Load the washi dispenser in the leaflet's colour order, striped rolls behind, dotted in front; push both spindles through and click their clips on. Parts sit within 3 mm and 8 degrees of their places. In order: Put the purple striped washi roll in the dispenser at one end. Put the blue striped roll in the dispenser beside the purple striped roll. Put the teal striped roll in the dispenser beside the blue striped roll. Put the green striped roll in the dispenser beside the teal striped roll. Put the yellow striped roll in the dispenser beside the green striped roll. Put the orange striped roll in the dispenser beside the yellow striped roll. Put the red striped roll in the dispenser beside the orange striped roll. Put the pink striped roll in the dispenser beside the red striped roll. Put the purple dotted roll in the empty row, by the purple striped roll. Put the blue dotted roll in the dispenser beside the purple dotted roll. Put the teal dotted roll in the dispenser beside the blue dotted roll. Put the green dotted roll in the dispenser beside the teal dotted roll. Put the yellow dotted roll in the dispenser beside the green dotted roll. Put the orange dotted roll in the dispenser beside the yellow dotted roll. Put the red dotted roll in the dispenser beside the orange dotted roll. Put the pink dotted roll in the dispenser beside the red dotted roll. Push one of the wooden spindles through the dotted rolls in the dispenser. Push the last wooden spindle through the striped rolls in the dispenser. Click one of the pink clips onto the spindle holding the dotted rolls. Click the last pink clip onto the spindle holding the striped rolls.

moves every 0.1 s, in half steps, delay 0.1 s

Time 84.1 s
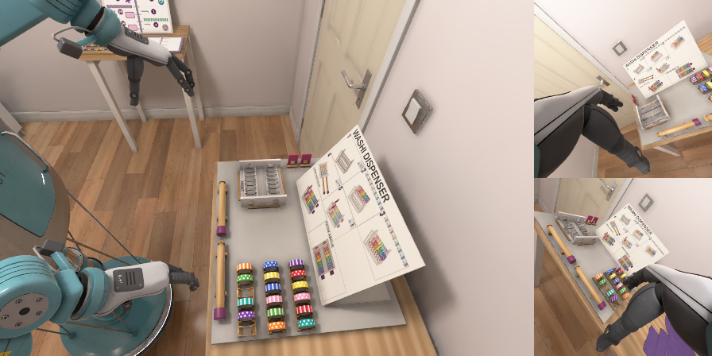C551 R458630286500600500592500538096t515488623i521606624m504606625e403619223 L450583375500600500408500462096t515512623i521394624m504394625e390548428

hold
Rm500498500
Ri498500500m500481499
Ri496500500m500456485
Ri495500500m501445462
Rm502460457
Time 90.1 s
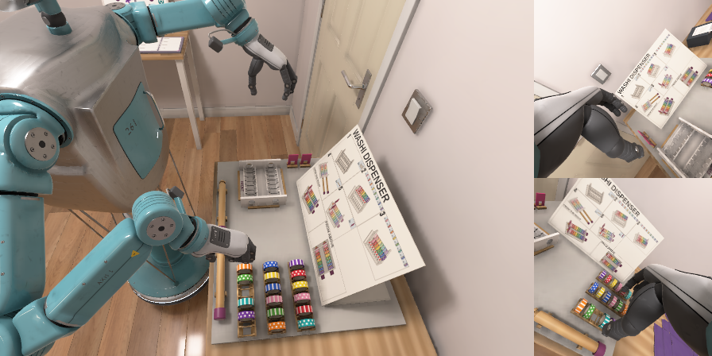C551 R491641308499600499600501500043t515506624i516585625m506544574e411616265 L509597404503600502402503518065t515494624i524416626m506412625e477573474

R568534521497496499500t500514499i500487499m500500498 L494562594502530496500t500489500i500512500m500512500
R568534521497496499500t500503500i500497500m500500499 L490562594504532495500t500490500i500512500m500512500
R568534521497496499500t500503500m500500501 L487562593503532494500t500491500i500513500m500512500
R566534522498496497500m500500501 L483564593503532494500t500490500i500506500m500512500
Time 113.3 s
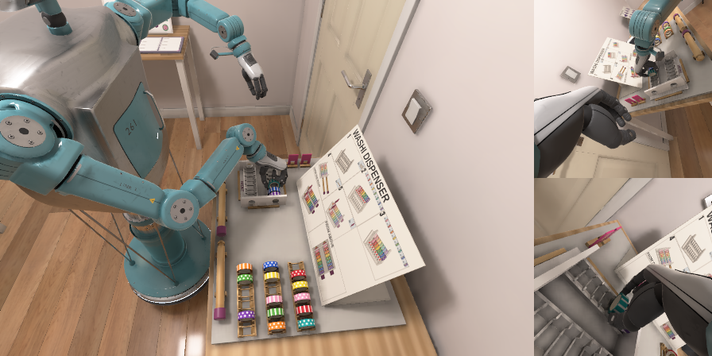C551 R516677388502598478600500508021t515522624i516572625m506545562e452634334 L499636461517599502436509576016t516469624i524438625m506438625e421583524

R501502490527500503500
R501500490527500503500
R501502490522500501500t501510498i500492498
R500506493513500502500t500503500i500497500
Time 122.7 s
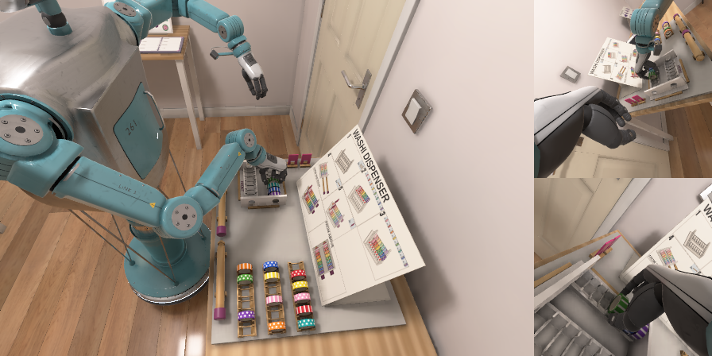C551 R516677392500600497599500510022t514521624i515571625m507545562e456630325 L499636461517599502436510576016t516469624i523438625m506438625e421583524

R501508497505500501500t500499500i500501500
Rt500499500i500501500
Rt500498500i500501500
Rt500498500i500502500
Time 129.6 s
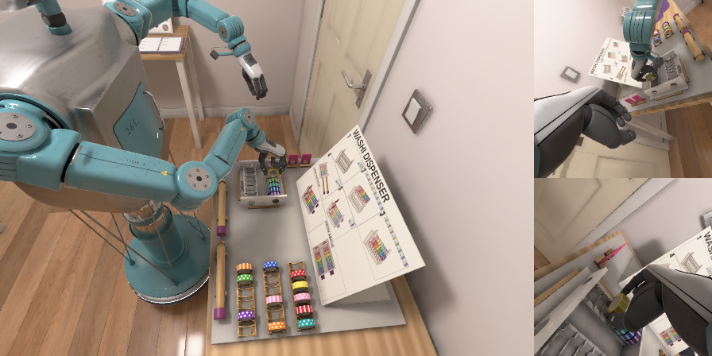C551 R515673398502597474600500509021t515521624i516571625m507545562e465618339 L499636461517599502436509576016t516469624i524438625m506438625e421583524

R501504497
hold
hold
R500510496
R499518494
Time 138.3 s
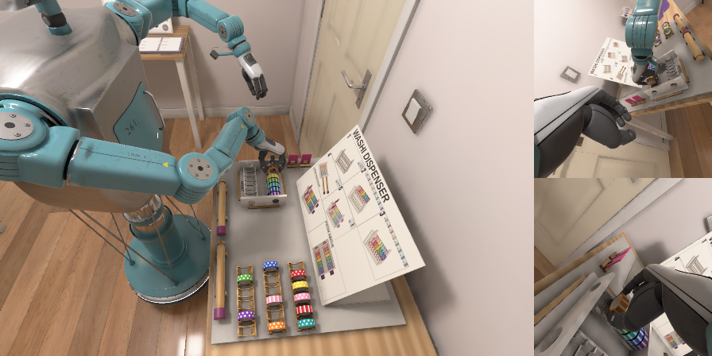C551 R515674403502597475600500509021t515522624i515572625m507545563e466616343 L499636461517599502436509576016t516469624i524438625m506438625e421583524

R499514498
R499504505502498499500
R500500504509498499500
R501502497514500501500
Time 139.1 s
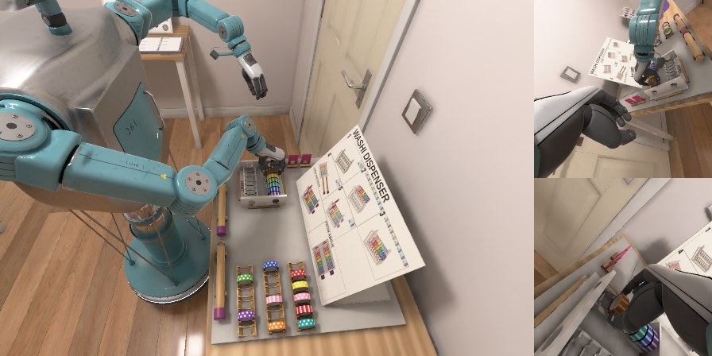C551 R515677402501600492600500510021t515522624i515572625m507545563e465620333 L499636461517599502436510576016t516469624i524438625m506438625e421583524

R500504493514500501500t500503500i501497500
R499508498t500499500i500501500
R500506500t500499500i500501500
Rt500498500i500502500
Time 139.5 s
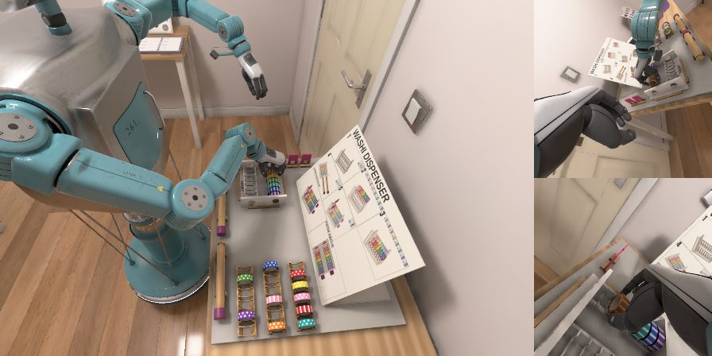C551 R515678401500600500600500510023t515521624i515573625m507545563e464621330 L499636461517599502436509576016t516469624i524438625m506438625e421583524

Rt500498500i500502500
Rt500496500i500504500m500499502
Rt500496500m500499505
Rm500498507
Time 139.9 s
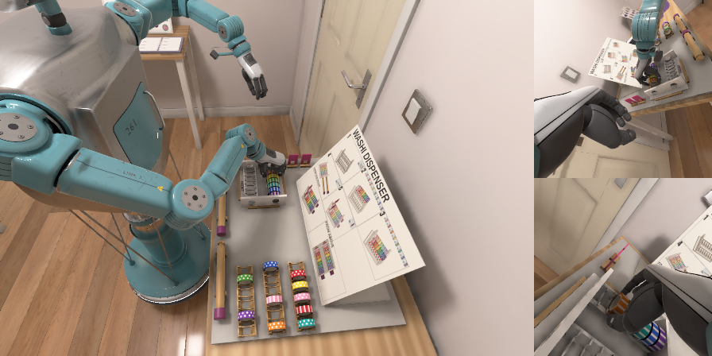C551 R515678401500600500600500510028t515517624i515577625m507544564e464621330 L499636461517599502436509576016t516469624i524438625m506438625e421583524

Ri500501500m500499507
R500498500i500501500m499500506
R500484493
R502466480e512482477
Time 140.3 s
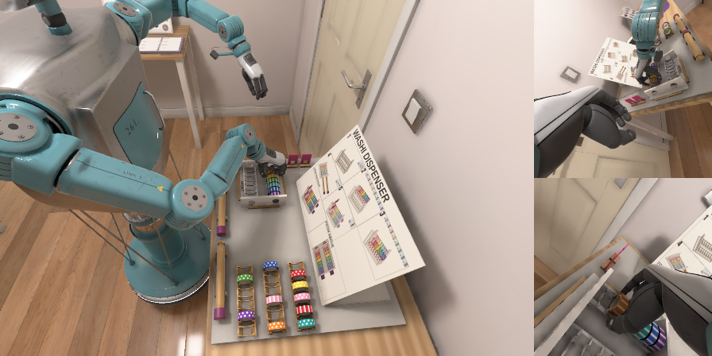C551 R515678401500600500600500510030t515515624i515578625m506543572e464621329 L499636461517599502436509576016t516469624i524438625m506438625e421583524

R505450460m500500501
R507446440
R513464416
R518488397
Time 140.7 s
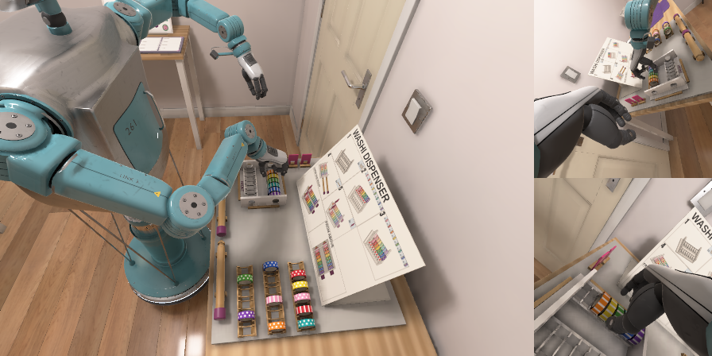C551 R516668391501600500600499510031t515515624i515579625m506543574e466617317 L499636461517599502436510576016t516469624i524438625m506438625e421583524

R520498387e483484408
R520500387e478480411
R520500387498502501500e472478417
R518500388e468480421
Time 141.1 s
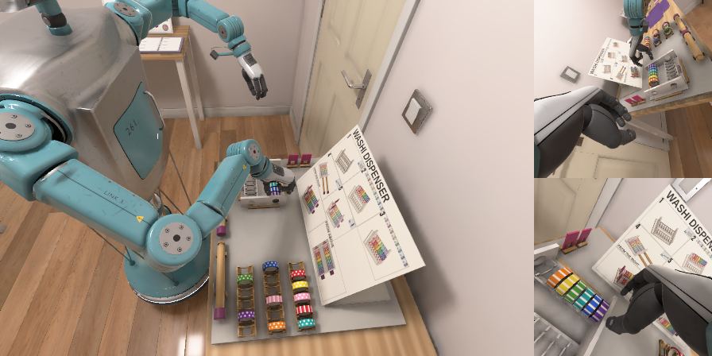C551 R520667367500600500600500510031t515515624i515579625m506543574e461613298 L499636461517599502436510576016t516469624i524438625m506438625e421583524

R520500387e466478425
R520500387e464476431
R520500387e461474437
R520500387e460476443
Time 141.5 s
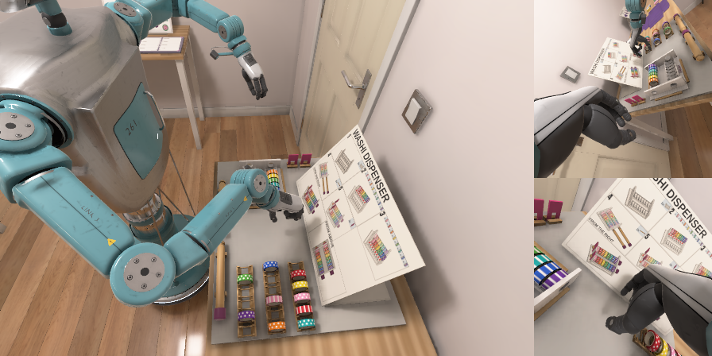C551 R524667344500600500600500509031t515515624i515579625m506543574e453608283 L499636461517599502436510576016t516469624i524438625m506438625e421583524

R520500387e465476451
R520500387e468476456
R520500387e469476463
R519500385e473478469
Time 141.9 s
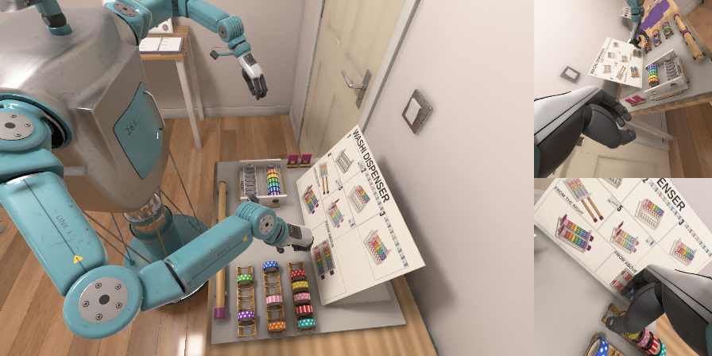C551 R528667320500600500600500509031t515515624i515579625m506543574e446603273 L499636461517599502436509576016t516469624i524438625m506438625e421583524

R520500387e477480476
R518504392
R516516412
R511528436
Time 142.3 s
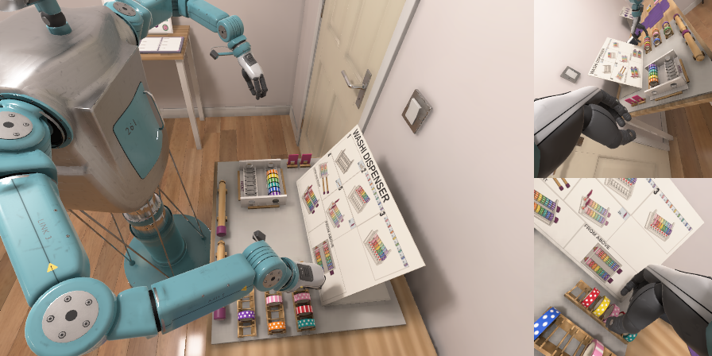C551 R532667299500600500600500509031t515515624i515579625m506543574e443600270 L499636461517599502436510576016t516469624i524438625m506438625e421583524

R506532466
R502526487
R499516498
hold
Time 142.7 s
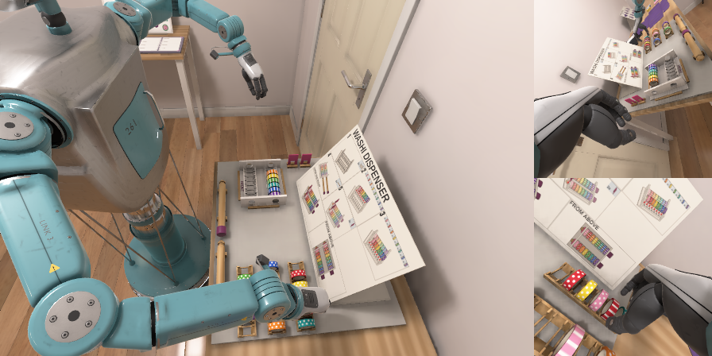C551 R534673290500600500600500509031t515515624i515579625m506543574e443602271 L499636461517599502436509576016t516469624i524438625m506438625e421583524

hold
R500502500
R503512501
R503522501
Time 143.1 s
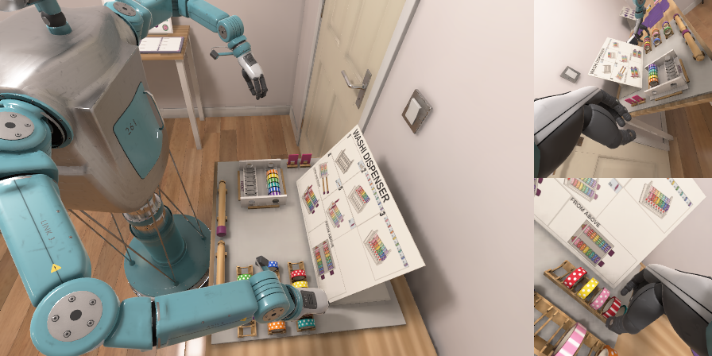C551 R533675290500600500600500509031t515515624i515579625m506543574e443603271 L499636461517599502436509576016t516469624i523438625m506438625e421583524

R501526502
R500526500t500503500i500497500
R499520498t500509500i500492500
R500510500t500502500i500499500
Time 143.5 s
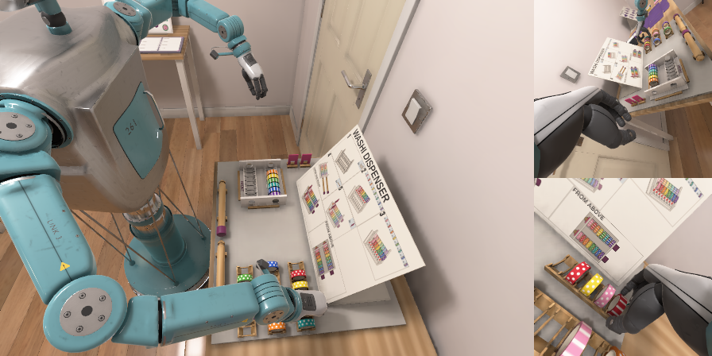C551 R534680290500600500600500509026t515518624i515575625m506543574e444605273 L499636461517599502436509576016t516469624i524438625m506438625e421583524

Rt500506499i500495499m500500499
R500502500t501510498i501490498m500500497
Rt501513498i501487498
Rm500500497
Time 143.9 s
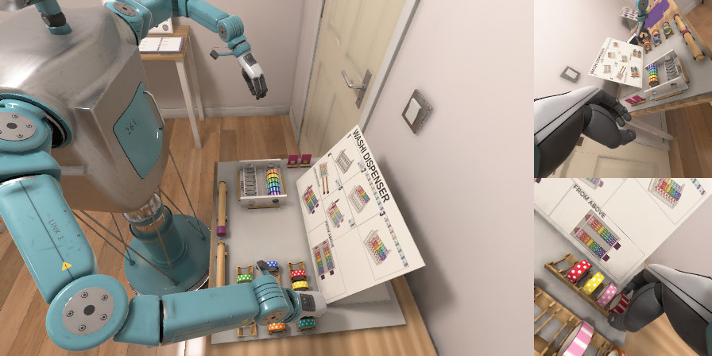C551 R534680290500600500600500509021t515521624i515573625m506543572e444605273 L499636461517599502436509576016t516469624i524438625m506438625e421583524

R500498500t501512498i502488498m500500497
R500484500m500500497
R501464502i501488498m500500497
R500438504500502500500m500500497
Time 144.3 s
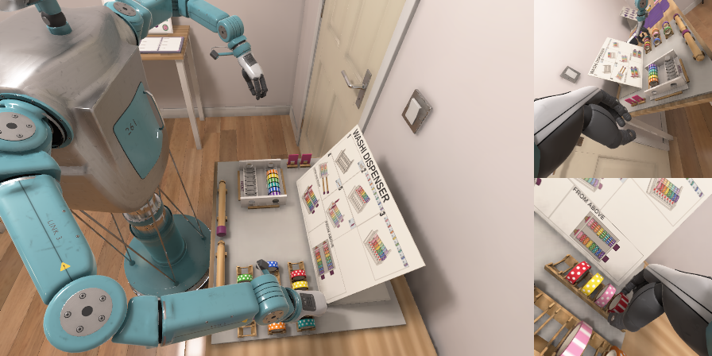C551 R534677290500600500600500509021t515522624i516572625m506543568e443604272 L499636461517599502436509576016t516469624i524438625m506438625e421583524

R497424511
R493436536497500499500m500500497e496470486
R490460566496500500500
R486482591494500501500
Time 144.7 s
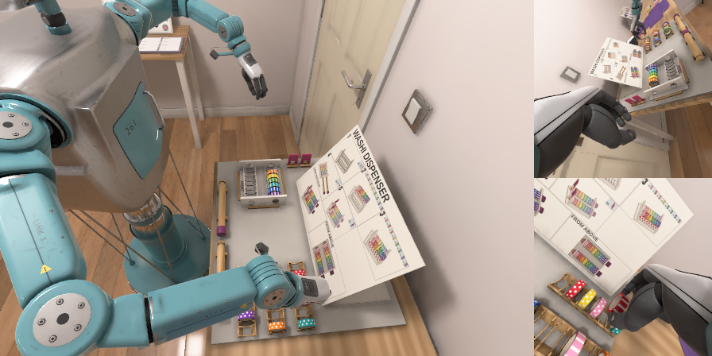C551 R532664297500600498600500508021t515522624i515572625m506544564e443599270 L499636461517599502436509576016t516469624i524438625m506438625e421583524

R484494607494500501500m500501499
R482500612493500500500
R482500612495500499500
R482500612495498499500e541516543
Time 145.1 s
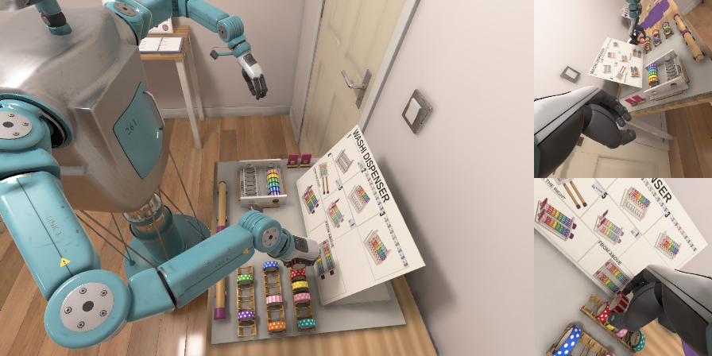C551 R529663317501600493600500508021t515522624i515572625m506544563e447601273 L499636461517599502436509576016t516469624i524438625m506438625e421583524

R482500612494498501500
R484500611493500500500
R484500611493500500500
R482500612493500500500
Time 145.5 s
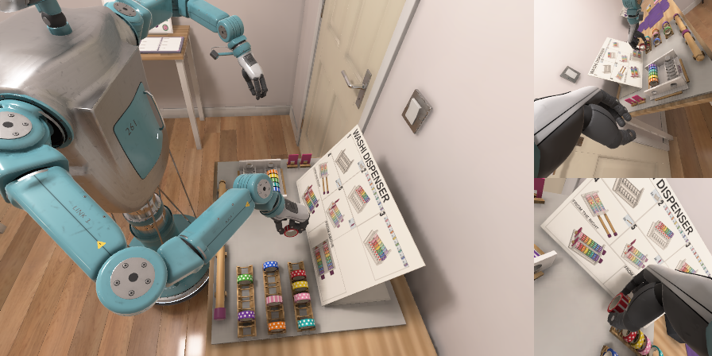C551 R525663344501599488600500508021t515522624i515572625m506544563e458607288 L499636461517599502436509576016t516469624i524438625m506438625e421583524

R482500612493500500500e543516581
R482500612493500500500e541512587
R482500612493500500500e536510593
R481500611493500500500e530510598
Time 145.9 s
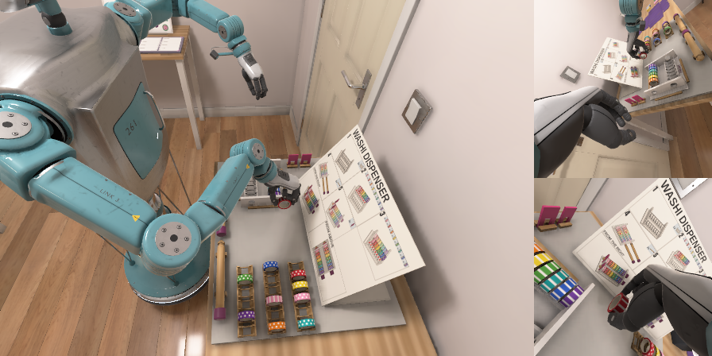C551 R521663367501599483600500508021t515522624i515572625m506544563e466610306 L499636461517599502436509576016t516469624i524438625m506438625e421583524

R481500611493500500500e523506602
R482500612e517504608
R484498611495500499500e509500611
R483498610493498500500e501498613
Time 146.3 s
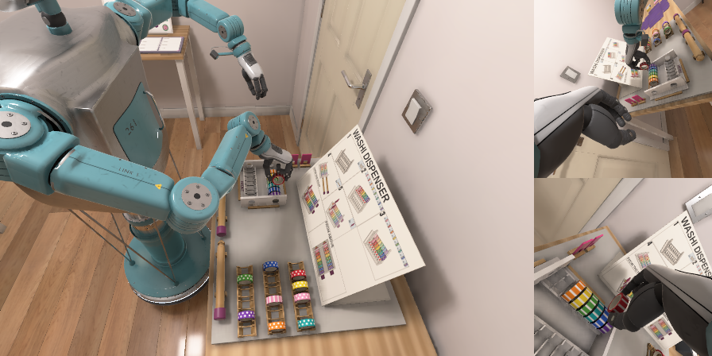C551 R518663390502598478600500508021t515522624i515572625m506544563e470611329 L499636461517599502436509576016t516469624i523438625m506438625e421583524

R483500605493498500500e493494611
R486506587495500499500e487496593
R490516562e485500569
R496536528499500498500
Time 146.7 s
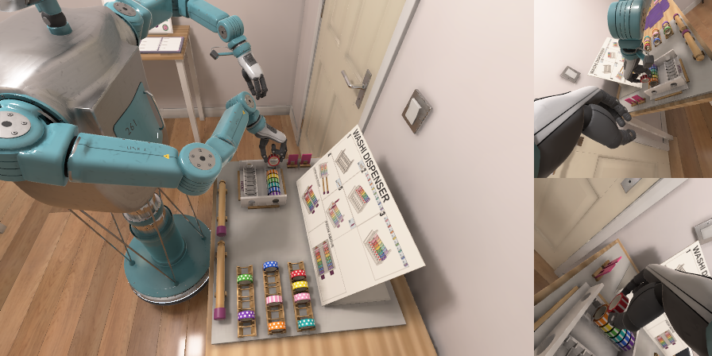C551 R515665409502597474600500508021t515522624i515572625m506544563e468610349 L499636461517599502436509576016t516469624i523438625m506438625e421583524

R498552501
R500548488
R502530487
R499514491t500512498m500501499
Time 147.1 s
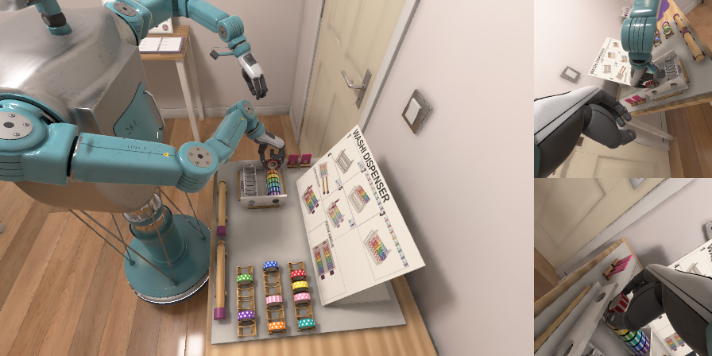C551 R515673408502596474600500508021t515522624i515572625m506544563e465614350 L499636461517599502436509576016t516469624i524438625m506438625e421583524

hold
R500500500
hold
R500502500
R500508496503498501500
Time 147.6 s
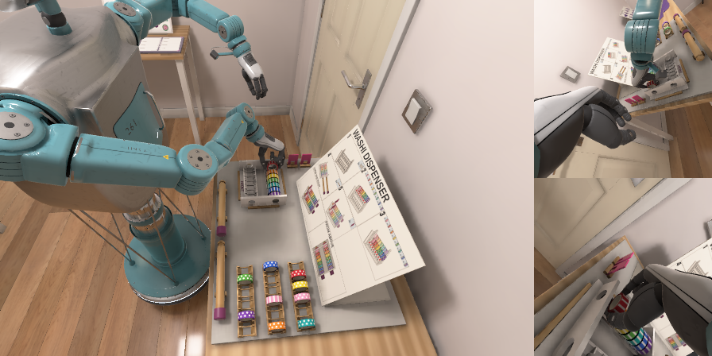C551 R515674407502597474600500508021t515522624i515572625m506545562e465614349 L499636461517599502436509576016t516469624i523438625m506438625e421583524

R499516491505498501500
R501512497505500501500
R500506504505500501500
R499502505507500500500
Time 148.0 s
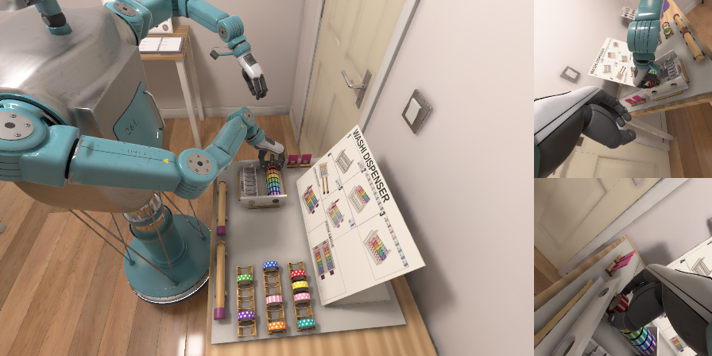C551 R515676407502597477600500509021t515522624i515572625m506545562e465616347 L499636461517599502436509576016t516469624i523438625m506438625e421583524

R499502498514500501500
R500502493522500501500
R503502489527500503500
R501502490527500503500
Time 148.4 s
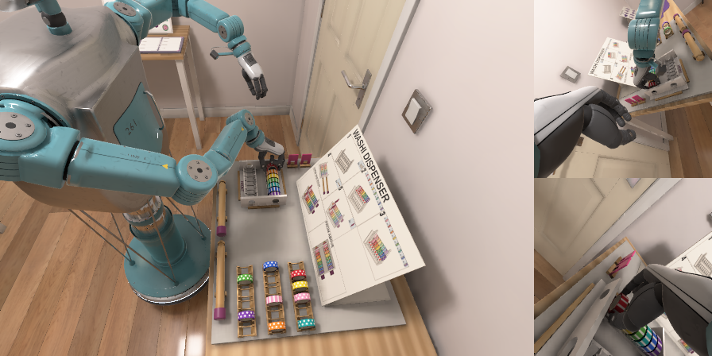C551 R515677407501599489600500509021t515522624i515572625m506545562e465618340 L499636461517599502436510576016t516469624i524438625m506438625e421583524

R501502490523500503500t500509498i501491498e500508456
R501506495513500502500t500503500i500497500e499504475
R501508497504500500500t500499500i500501500
Rt500499500i500501500
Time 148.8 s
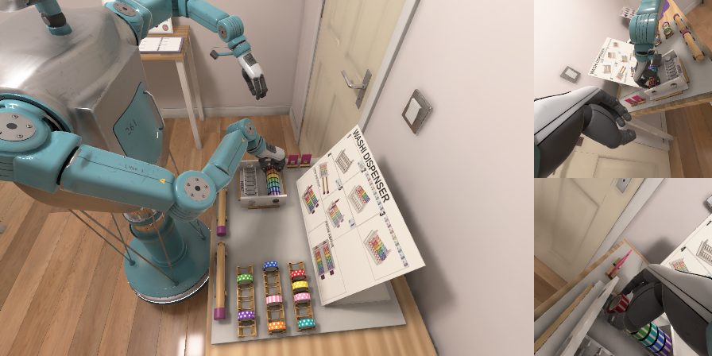C551 R515678406500600502600500509023t514521624i515573625m506545562e465620334 L499636461517599502436509576016t516469624i523438625m506438625e421583524

Rt500499500i500502500
R500502500t500498500i500502500
Rt500495500i500505500m500499502
Rm500498506
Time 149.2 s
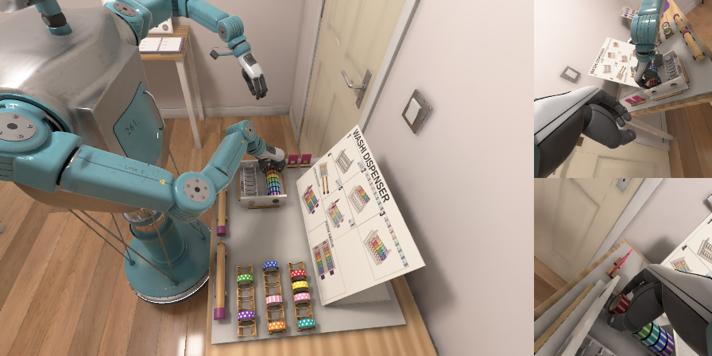C551 R515678406500600502600500509026t514519624i515575625m506545562e465620334 L499636461517599502436509576016t516469624i524438625m506438625e421583524

Rt501497500m500498507
Rm500499507
R501492497m500500506
R501478490
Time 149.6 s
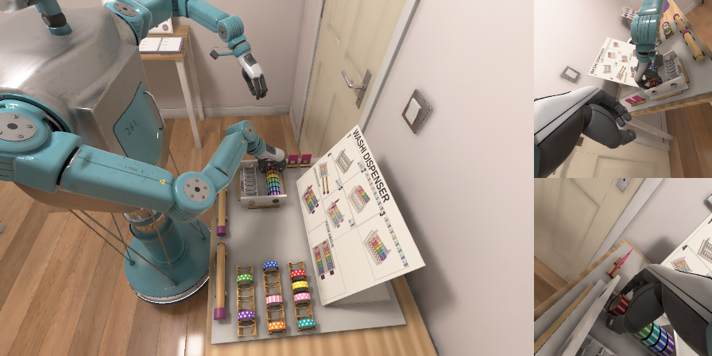C551 R515678406500600502600500509031t515515624i515579625m506543571e465620334 L499636461517599502436509576016t516469624i524438625m506438625e421583524

R503460473
R503444454
R503452429503500501500m500500501e508478423
R499474408e497484404
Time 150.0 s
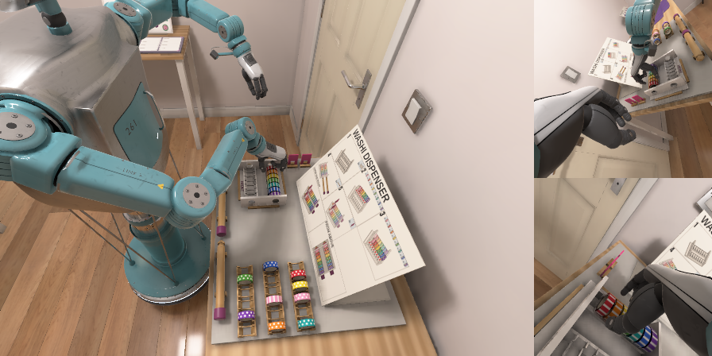C551 R515669399500600503600499509031t515515624i515579625m506543574e467616323 L499636461517599502436510576016t516469624i524438625m506438625e421583524

R500492393504500502500e482492394
R499500387504500502500e472492393
R499502387503500501500e465488396
R501500386503500501500e459484401
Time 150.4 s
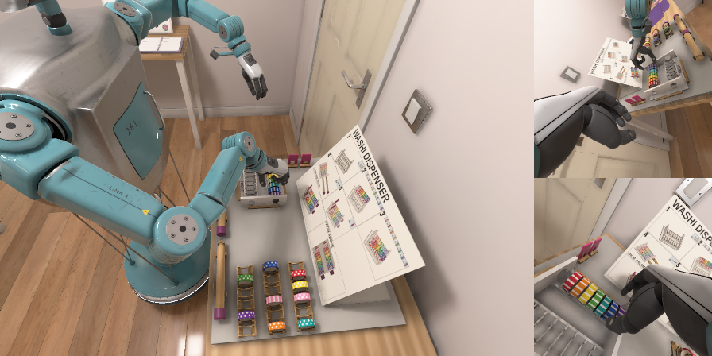C551 R515667376500600505600500509031t515515624i515579625m506543574e461614300 L499636461517599502436510576016t516469624i524438625m506438625e421583524

R501500386505500501500e454480406
R499500387e450476411
R499500387503500501500e448472419
R499500387503500501500
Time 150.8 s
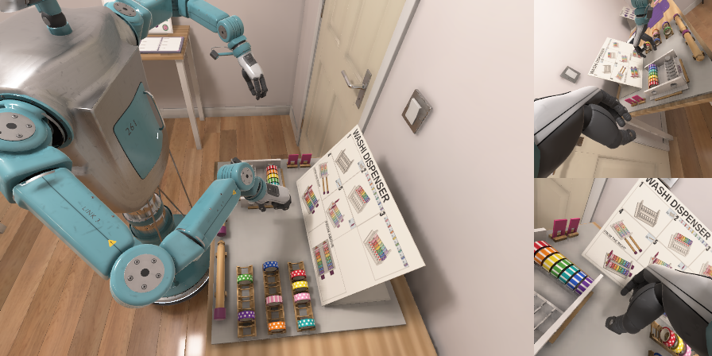C551 R515667352499600508600500509031t515515624i515579625m506543574e451609282 L499636461517599502436510576016t516469624i524438625m506438625e421583524

R501502386505500501500
R501500386
R501500386503502501500
R499500387504502500500
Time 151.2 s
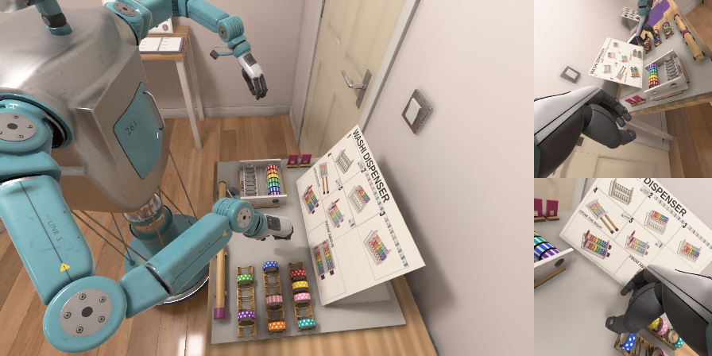C551 R515667328499599511600500509031t515515624i515579625m506543574e439603269 L499636461517599502436510576016t516469624i524438625m506438625e421583524

R499500387505500501500
R499500387e461462469
R500508401503500501500
R500522421
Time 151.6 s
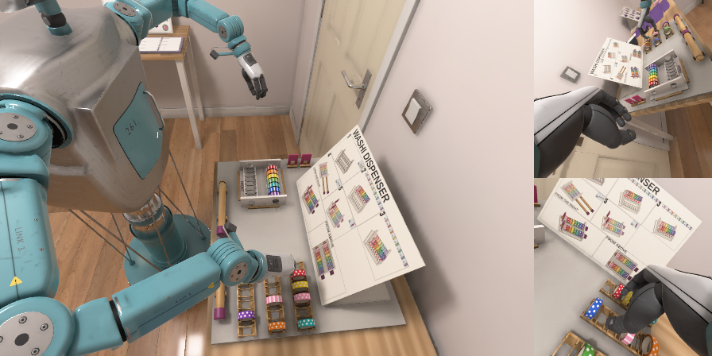C551 R515667305498599514600500509031t515515624i515579625m506543574e430596262 L499636461517599502436510576016t516469624i524438625m506438625e421583524

R500532449
R499532475500500500500
R500522493
R500510500
